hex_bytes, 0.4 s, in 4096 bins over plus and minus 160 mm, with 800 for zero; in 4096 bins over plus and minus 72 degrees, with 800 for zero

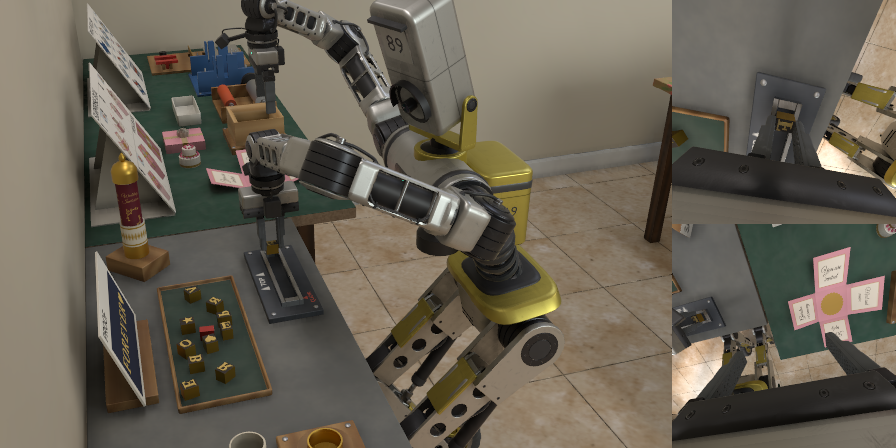R -166 556 1660, 0 100 0, -26 0 97, 110. L -144 767 1387, 1 100 0, 96 -1 28, 24. Base. Camera 823, -1 46 89, 100 2 0

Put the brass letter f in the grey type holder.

80080080080080080000080F807880800800800FFF800800800
